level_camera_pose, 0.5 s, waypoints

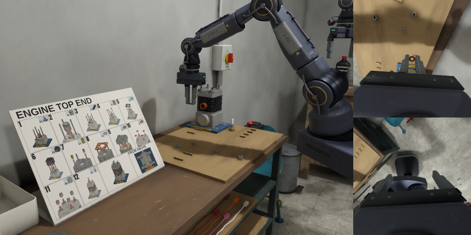R 726 88 1335, 0 100 0, 96 0 29, 110. L 59 269 1203, 0 100 0, -87 0 49, 16. Base. Camera 1298, 0 27 96, 100 0 0
R681522584500600500596500529110 L515567551500600500413500549016 B500500500

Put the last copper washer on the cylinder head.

L532551591500600500408500540013
